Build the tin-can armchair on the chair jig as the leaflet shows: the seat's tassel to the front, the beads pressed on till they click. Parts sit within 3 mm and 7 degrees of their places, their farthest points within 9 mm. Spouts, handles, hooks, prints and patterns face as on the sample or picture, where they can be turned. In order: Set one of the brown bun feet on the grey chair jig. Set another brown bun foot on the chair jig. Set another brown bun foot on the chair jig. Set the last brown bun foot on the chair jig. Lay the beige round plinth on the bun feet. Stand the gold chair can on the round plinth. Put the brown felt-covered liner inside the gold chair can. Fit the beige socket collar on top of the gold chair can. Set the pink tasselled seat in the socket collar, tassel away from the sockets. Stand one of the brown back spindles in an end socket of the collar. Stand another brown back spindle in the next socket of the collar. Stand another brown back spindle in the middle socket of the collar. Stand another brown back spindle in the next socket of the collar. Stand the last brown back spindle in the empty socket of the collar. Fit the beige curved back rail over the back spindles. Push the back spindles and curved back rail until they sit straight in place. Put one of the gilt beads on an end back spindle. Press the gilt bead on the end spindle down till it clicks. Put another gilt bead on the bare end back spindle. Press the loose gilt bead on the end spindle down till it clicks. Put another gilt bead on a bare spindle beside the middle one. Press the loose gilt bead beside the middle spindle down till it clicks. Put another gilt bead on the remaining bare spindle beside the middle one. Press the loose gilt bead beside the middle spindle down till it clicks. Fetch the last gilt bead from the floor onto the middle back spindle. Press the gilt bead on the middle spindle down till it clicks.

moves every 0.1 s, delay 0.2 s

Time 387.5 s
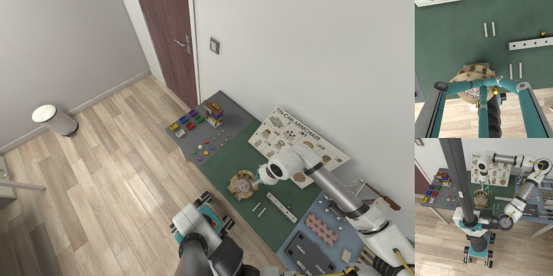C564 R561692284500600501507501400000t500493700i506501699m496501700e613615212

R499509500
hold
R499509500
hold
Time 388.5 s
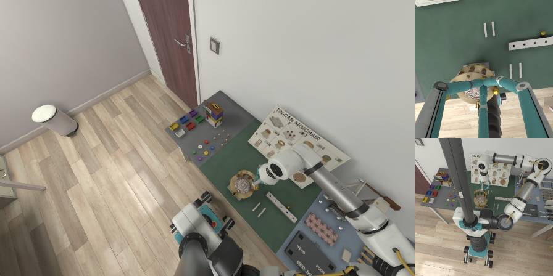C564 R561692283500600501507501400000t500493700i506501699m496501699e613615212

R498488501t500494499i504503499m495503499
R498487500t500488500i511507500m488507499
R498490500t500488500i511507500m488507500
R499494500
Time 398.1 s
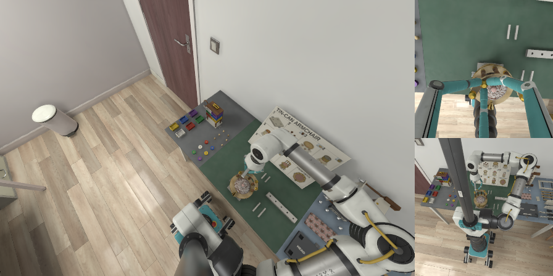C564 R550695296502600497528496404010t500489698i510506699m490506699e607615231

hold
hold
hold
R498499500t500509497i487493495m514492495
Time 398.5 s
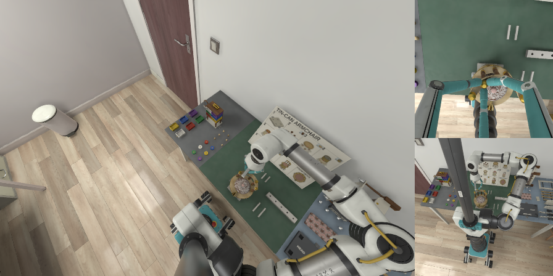C564 R550695296502600497528496404010t500490698i509507699m490506699e607616231

Rt500503499i496497498m505497498
Rt500499500i501500500m499500500
Rt500499500i501501500m499501500
Rt500498500i501501500m499501500
Rt500498500i502501500m498501500
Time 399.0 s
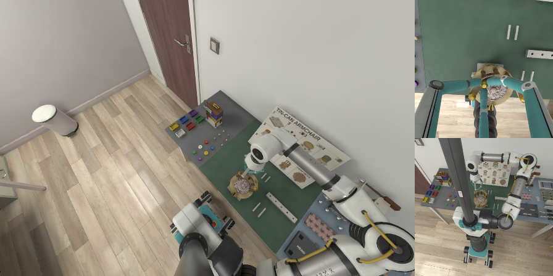C564 R550695296502600497528496404013t500488699i511507699m488507699e607615231

Rt500495500i504502500m496502500
Ri504502500
Rt500496501i504501501
Rm499501500
Rt500498501
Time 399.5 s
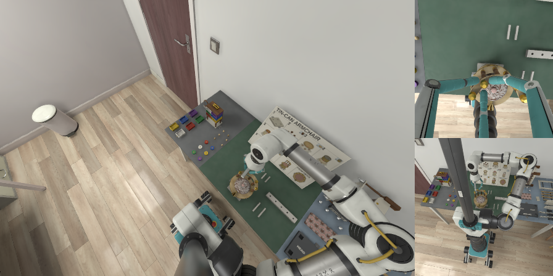C564 R550695296502600497528496404023t500483699i515510699m484509699e607615231

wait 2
R499495500501500500500
R499490499502500501500
R499487499
R499487499502500501500
R499491500502500501500
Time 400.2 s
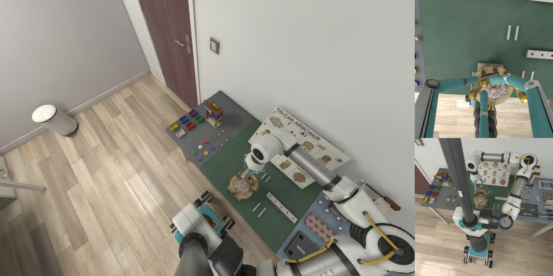C564 R550694296501600498528497404025t500481700i517510700m484510700e607615230

hold
hold
Rt500503500i497498500m502498500
Rt500506500i495497500m504497500
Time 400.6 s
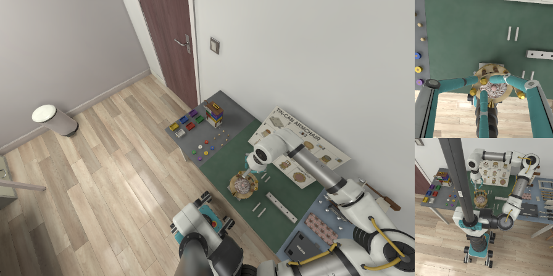C564 R550691296500600500528500404025t500481700i517510700m484510700e608615228

hold
Rt500506500i495497500m504498500
Rt500506500i495497500m504498500
Rt500506500i495497500m504498500
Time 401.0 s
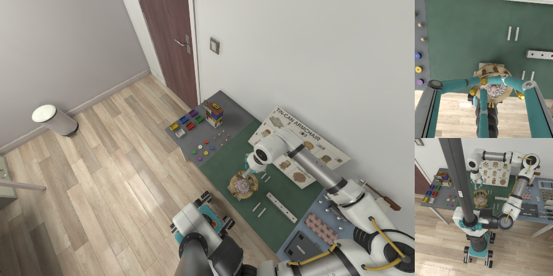C564 R550691296500600500528500404016t500486700i513507700m487507699e608615228

Rt500506500i495497500m504498500
Rt500506500i495497500m504498500
Ri495497500m504498500
Rm504498500
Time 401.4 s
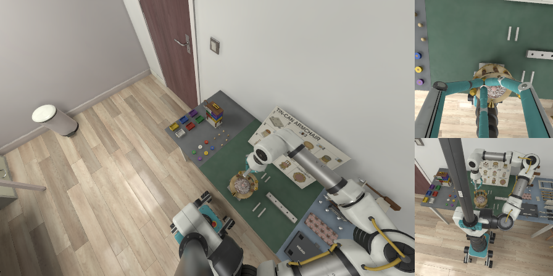C564 R550691296500600500528500404003t500493700i507504700m491505699e608615228

Rm505497500
Rt500507497i492495496m506496497
Rt500506497
Rt500506498i493495497m505497497
Rt500506498i492495497m506496498
R498501500
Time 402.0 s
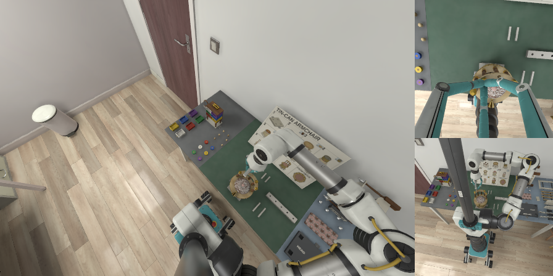C564 R550691296500600500528500404000t500496700i504503700m494503700e608615228

R498503500
R498505500
R498506499
R499506498i493495497
R499507498t500510497i489492495m510494496
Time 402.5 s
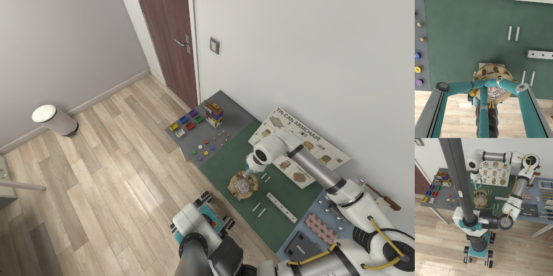C564 R550692296500600500528500404000t500496700i504504700m494503700e608615229

R499508498i489492495
R499509499
hold
hold
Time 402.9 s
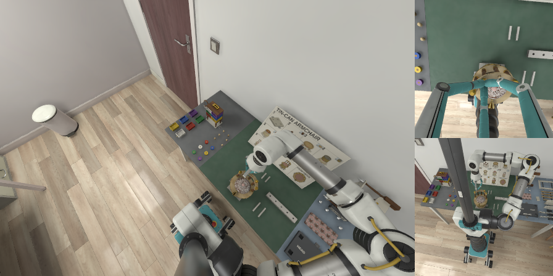C564 R550693296500600501528501404000t500497699i504504700m494504700e608615229

hold
R500509498
R499510498
R499511498
R499512498
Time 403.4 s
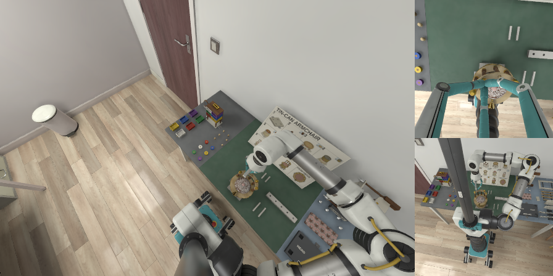C564 R550693296500600501528501404000t500497699i504504700m495504700e609616229

hold
hold
hold
R500510499
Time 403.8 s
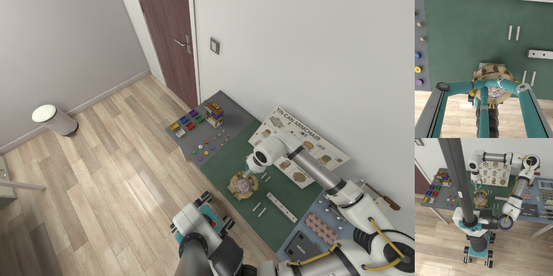C564 R550693296500600501527501404000t500497699i504504700m495504700e609616228

R500508500
R499505501
R499502501m509494496
R498498502t500503498i494495497m504497497
R498494502t500492500i505501499m495502499
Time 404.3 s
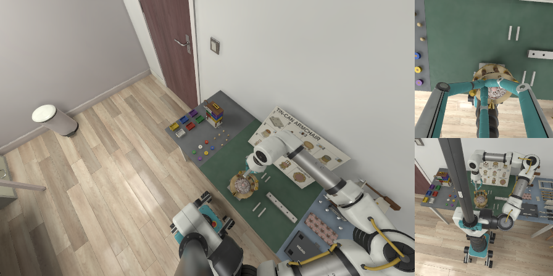C564 R550693296500600501528501404000t500497699i504504700m495504700e609616228

R498490501t500485500i512505499m490505500
R498488500t500486501i512506500m490506501
R498489500t500491500
R499492500
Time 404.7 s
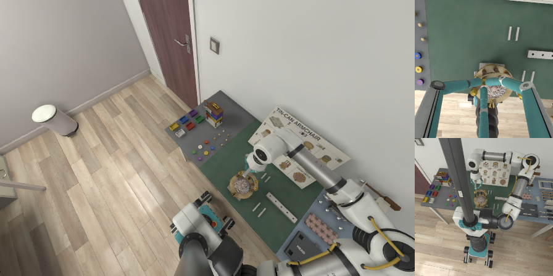C564 R550691296500600500528500404015t500486700i511507699m488507699e608615228

hold
hold
hold
R498492500t500498500i502501500m497501500
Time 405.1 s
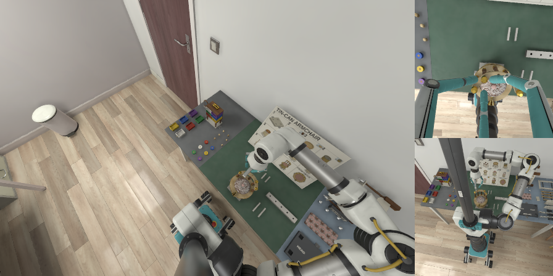C564 R550688296500600500528500404025t500480699i517510700m484510700e607614228

R498485500t500492500i507504500m492504500e497492496
R498475500t500491500i508505500m492505500
R498470500
R499471500
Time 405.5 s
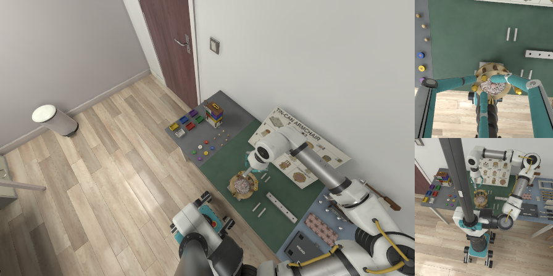C564 R550685296500600500528500404035t500475699i521512700m479512700e607613228

R499479500
R499487500
hold
hold
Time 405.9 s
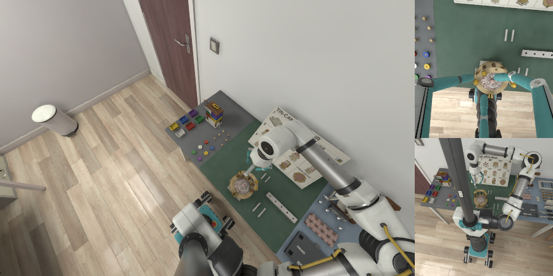C564 R550676296500600500528500404045t500471699i525515700m475515700e605608226

hold
R498500500
B499500500
B498500500
B496500500
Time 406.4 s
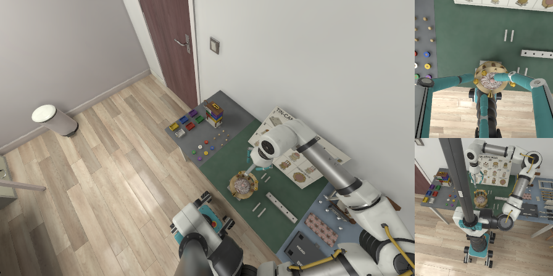C564 R550675296500600500528500404045t500471699i525515700m475515700e605608226

B495500500
B493500500
R498499501 B492500500
B491501500
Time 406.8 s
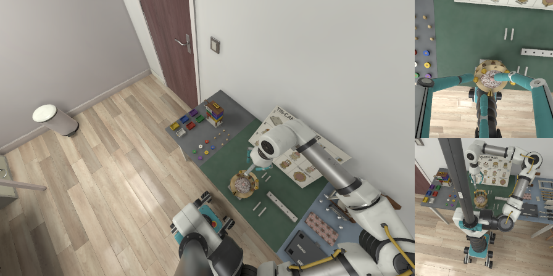C564 R549676296500600500528500404045t500471699i525515700m475515700e604608227

B490501500
B489502500
B488502500
B488502500
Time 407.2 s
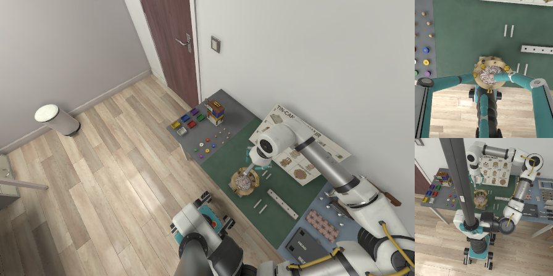C564 R548676298500600500528500404045t500471699i525515700m475515700e602608230

B489501500
B491501501
B492501501
B493501501
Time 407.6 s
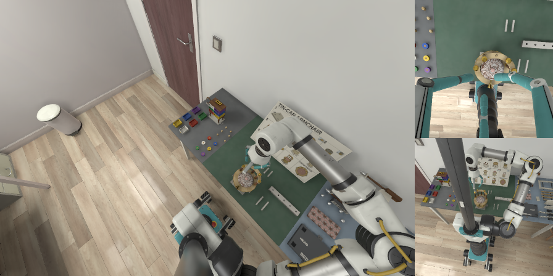C563 R547676299500600500528500404045t500471699i525515700m475515700e601607233

B495500501
B496500501
B498500500
B499499500
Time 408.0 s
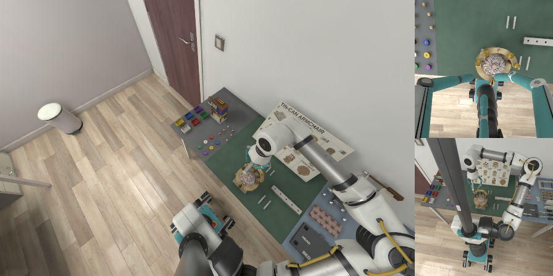C564 R548676298500600500528500404045t500471699i525515700m475515700e603608231

hold
B496499500
B488500500
B478500499
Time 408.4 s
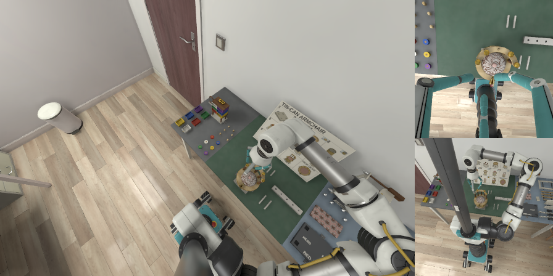C564 R549676297500600500528500404045t500471699i525515700m475515700e604608228

B469499499
B460499499
B453499499
B446499498
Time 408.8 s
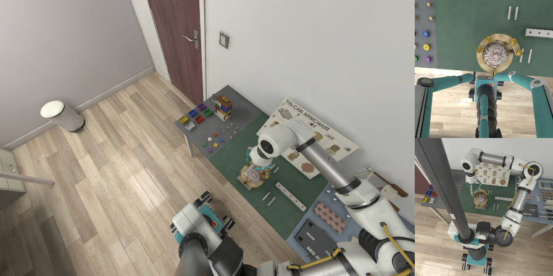C564 R549675296500600500528500404045t500471699i525515700m475515700e606608227

B441499499
B437500499
B434500499
B432500499
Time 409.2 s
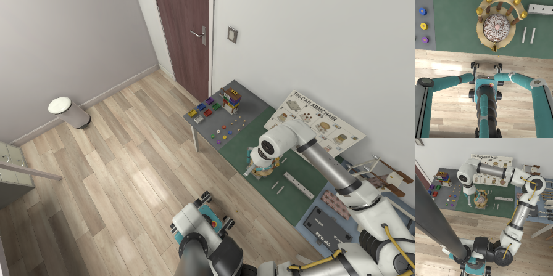C564 R550675296500600500528500404045t500471699i525515700m475515700e607608228

B431500500
B432501500
B433501499
B436500499
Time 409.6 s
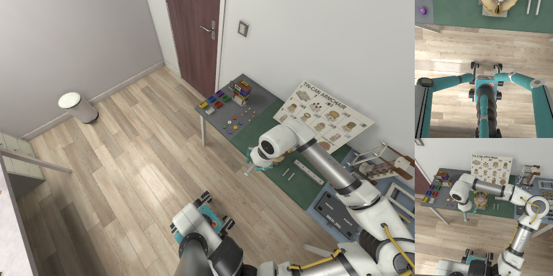C564 R550675296500600500528500404045t500471699i525515700m475515700e607608229

B440500499
B446500500
B452500500
B459500500
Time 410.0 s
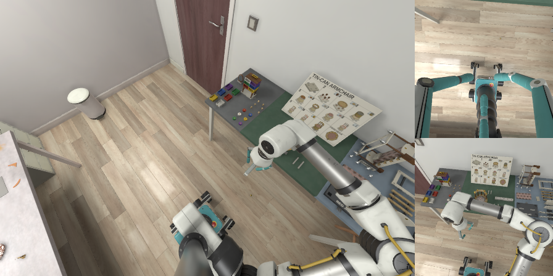C564 R550675296500600500528500404045t500471699i525515700m475515700e607608229

B466500499
B475500499
B484500500
B493500500
